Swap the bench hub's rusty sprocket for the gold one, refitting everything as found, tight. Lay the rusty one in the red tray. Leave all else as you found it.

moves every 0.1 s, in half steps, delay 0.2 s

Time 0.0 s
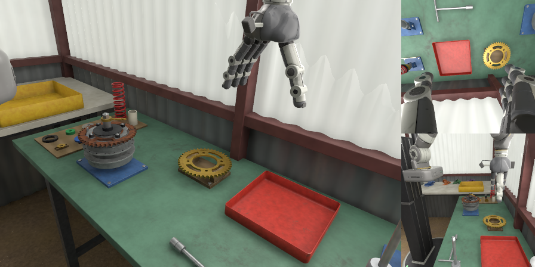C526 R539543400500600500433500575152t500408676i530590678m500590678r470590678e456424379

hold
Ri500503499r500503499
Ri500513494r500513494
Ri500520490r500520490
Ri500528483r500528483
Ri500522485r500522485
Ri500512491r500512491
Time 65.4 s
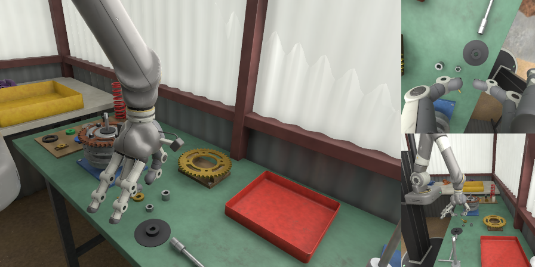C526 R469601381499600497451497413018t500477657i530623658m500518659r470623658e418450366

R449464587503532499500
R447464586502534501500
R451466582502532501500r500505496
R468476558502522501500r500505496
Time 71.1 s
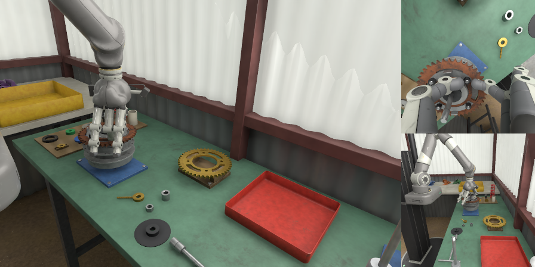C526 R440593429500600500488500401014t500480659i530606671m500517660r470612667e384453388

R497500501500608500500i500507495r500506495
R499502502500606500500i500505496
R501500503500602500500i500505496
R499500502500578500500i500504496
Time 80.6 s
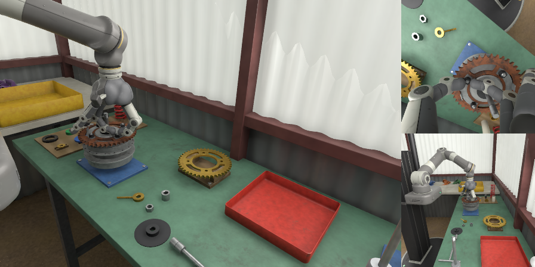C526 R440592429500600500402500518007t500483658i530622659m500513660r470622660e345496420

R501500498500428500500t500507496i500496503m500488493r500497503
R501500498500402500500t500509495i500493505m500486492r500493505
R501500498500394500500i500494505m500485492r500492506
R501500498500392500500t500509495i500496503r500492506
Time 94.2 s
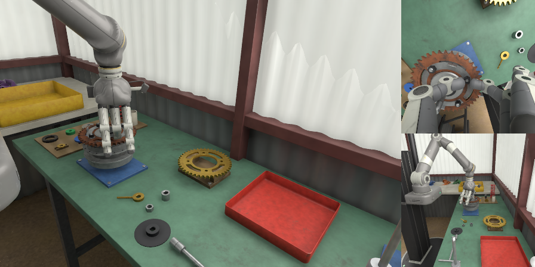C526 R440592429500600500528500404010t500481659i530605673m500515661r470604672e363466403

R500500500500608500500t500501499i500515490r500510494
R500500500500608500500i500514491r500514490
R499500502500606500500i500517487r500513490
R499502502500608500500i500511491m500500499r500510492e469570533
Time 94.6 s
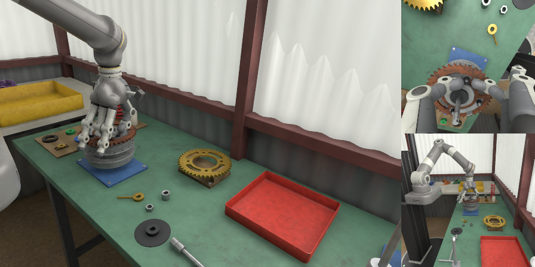C526 R440592429500600500450500413015t500479659i530605672m500517661r470609669e352480412

R500502500500608500500t500501500i500508493r500506495
R500500500500608500500i500505495r500504497
R499500502500586500500i500503497
R502500501500542500500
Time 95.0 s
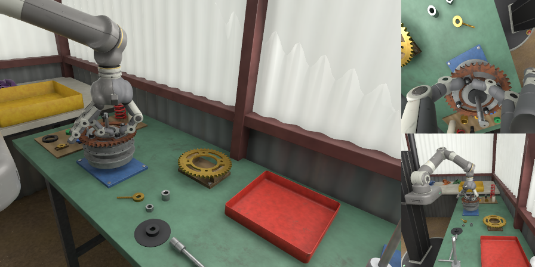C526 R440592429500600500402500479014t500480658i530621660m500517660r470622659e345497420

hold
R501500498
hold
Rt500505500m500495500
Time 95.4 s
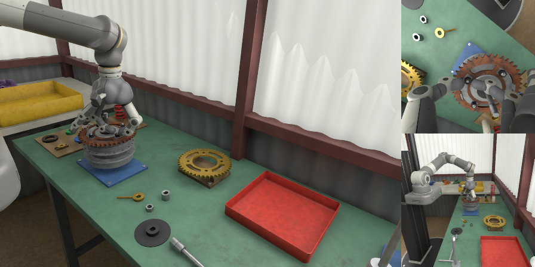C526 R440592429500600500402500519013t500480658i530624657m500517660r470625657e343505423

R500500500
R500500500500496500500
R500500500500488500500t500499499m500495500
R498500499500466500500t500501498m500497498
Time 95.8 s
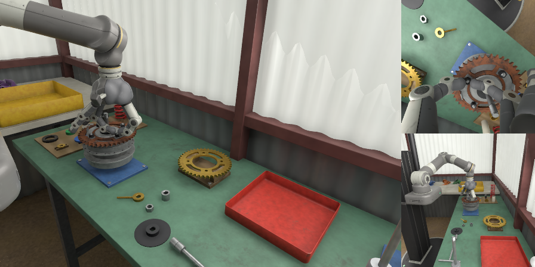C526 R440592429500600500402500518007t500483659i530624657m500514660r470625657e343505423

R498500499500428500500t500505497i500496503m500493496r500497503
R501500498500402500500t500509495i500493505m500489493r500493506
R501500498500394500500t500510495i500492506m500488493r500492507
R501500498500392500500i500492506m500486492r500492506
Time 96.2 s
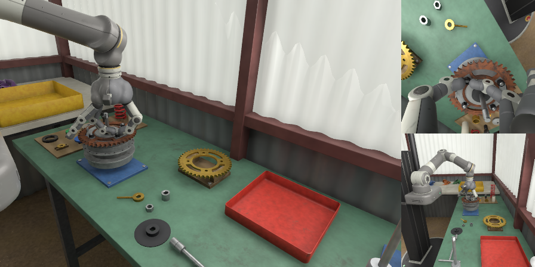C526 R440592429500600500402500478006t500482658i530622659m500512660r470623658e344499421

R501500498499392502500i500493505r500492506e542418461
R501500498499392502500i500492505r500492506
R501500498500392500500i500492505r500492505
R499500497500392500500
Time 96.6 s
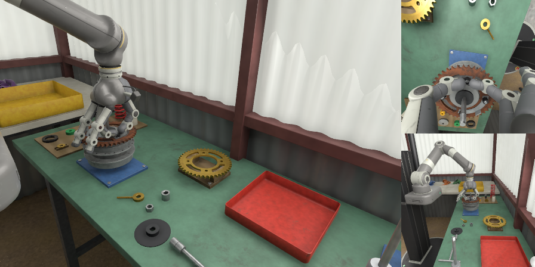C526 R440592429500600500450500413006t500483658i530612666m500512660r470613666e352482413

R499500497500392500500i500494504
R499500497500414500500i500494503r500495503
R499500497500456500500i500494503r500493504
Ri500495503
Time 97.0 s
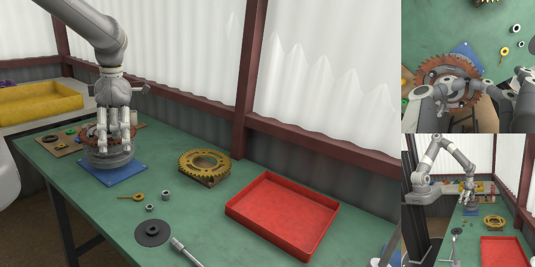C526 R441592429500600500529500404006t500483658i530605671m500512660r470606671e363467403

hold
Rt500510494i500496502r500498501
Rt500506497i500499501m500492496r500499500
Rt500501500i500501499m500499500r500501500
R497500497500506500500t500498500m500501500
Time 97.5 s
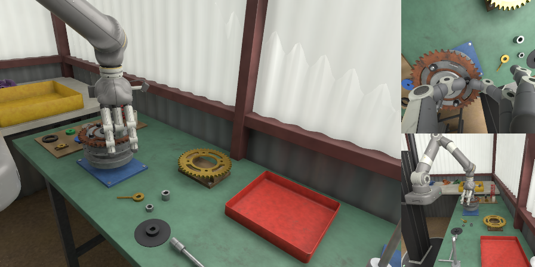C526 R441592429500600501540500409006t500483658i530599674m500512660r470599675e366464401

R497502497500512500500t500497500i500502499m500503500
R499502497500534500500t500496500m500504500
R500500500500572500500
R499500502500600500500i500501499m500503500r500501499
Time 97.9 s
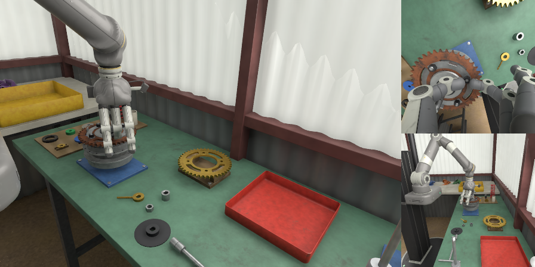C526 R440592429500600501533501406009t500481659i530600673m500514660r470600675e365465401

R497500501500608500500t500501500i500511493r500510494
R500500500500608500500i500517489r500512492
R500500500500608500500i500517490r500513492
R499500502500608500500t500501500i500509494r500510492
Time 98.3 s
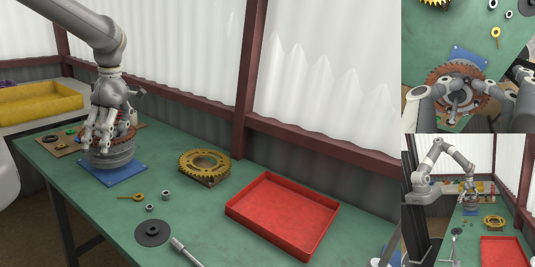C526 R440592429500600500460501408014t500479659i530606670m500517660r470606672e355476409

R499500502500608500500t500501499i500507494r500512491
R500502500500606500500i500505496r500510492
R500502500500606500500i500505496r500507494
R500500500500586500500
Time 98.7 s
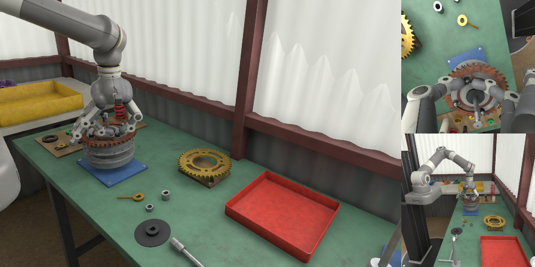C526 R440592429501600500405501469014t500480658i530620660m500517660r470620661e346493418

R502500501500542500500
R502500501501510503500i500503497r500503497
Rr500505496
hold
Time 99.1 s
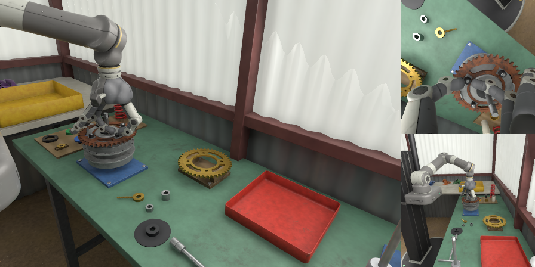C526 R440592429501600500402501518013t500481658i530621660m500517660r470621660e342506423

Rt500505500i500503497m500495500r500502498
hold
R501500498500494500500m500495500
R499500497500488500500t500499500m500494500
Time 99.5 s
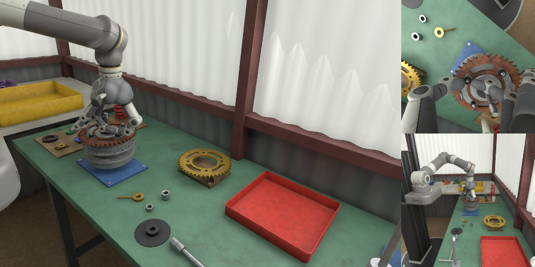C526 R440592429500600500402500519009t500482658i530622660m500515660r470625657e343505423

R498502499500468500500t500501499m500496498
R499502497500428500500t500505497i500501499m500492495r500495504
R501500498500400500500t500509495i500497503m500488492r500493506
R501500498500394500500t500510494i500493505m500487492r500492506
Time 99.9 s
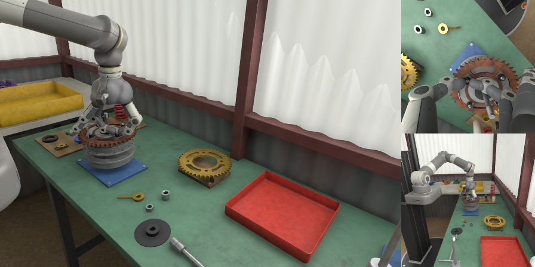C526 R440592429500600500400500498006t500482659i530621661m500512661r470624657e344503422

R501500498500392500500t500511494i500492506m500486491r500492506e532420464
R501500498500392500500i500492506r500492506
R501500498500392500500i500492505r500492505
R499500497500392500500t500510494i500494504r500492505
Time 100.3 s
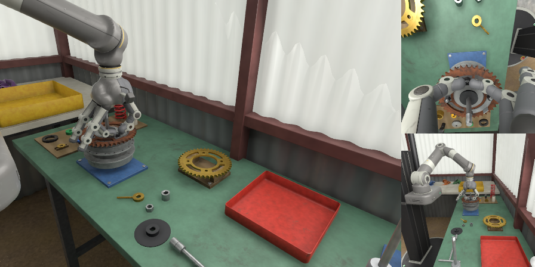C526 R440592429500600500434500425006t500483658i530613666m500512660r470615665e349486415

R499500497500392500500m500486492r500492505
R499500497500392500500i500495503r500492505
R499500497500414500500i500496502r500492505
R499500497500458500500r500493504
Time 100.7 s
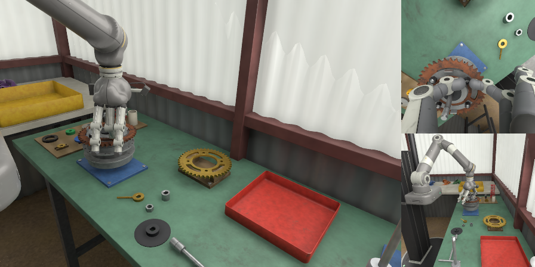C526 R441592429500600500512500401006t500483658i530607671m500512660r470605671e359471406

R499500497500490500500i500497501
Ri500496502
hold
Rt500506497i500499501m500492496
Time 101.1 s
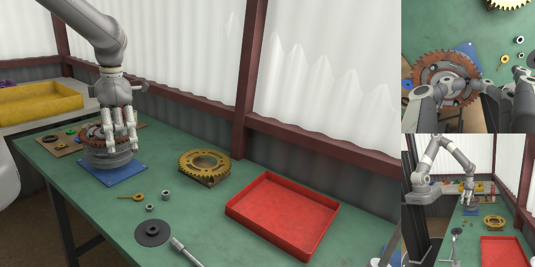C526 R441592429500600501541500409006t500483659i530602673m500512660r470598675e366465401

Rt500501500i500502499m500499500r500501500
R497500497500504500500t500499500m500501500
Rt500497500m500503500
R499502497500522500500t500496500m500504500r500499500
R501502498500558500500t500497500i500503498m500505500r500503498
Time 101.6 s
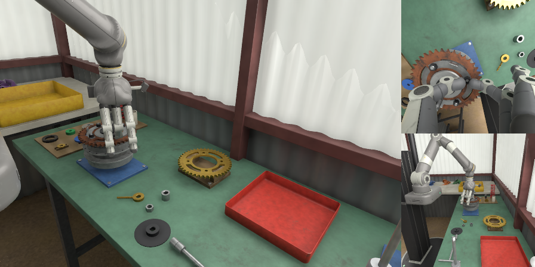C526 R440592429500600501540501408007t500482659i530601674m500512661r470599675e365464401

R500500500500586500500t500500499i500511493m500503500r500512493
R499500502500594500500
R499500502500596500500
R500500500500596500500i500507495r500507495
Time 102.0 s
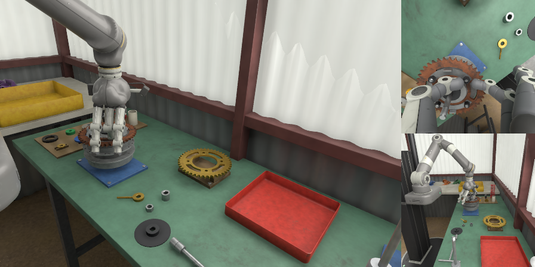C526 R440592429500600500492501400014t500479658i530607670m500517661r470605672e359470406

R500500500500576500500i500509493r500510492
R500500500500536500500i500510493r500511492
Ri500508494r500510492
Ri500505496
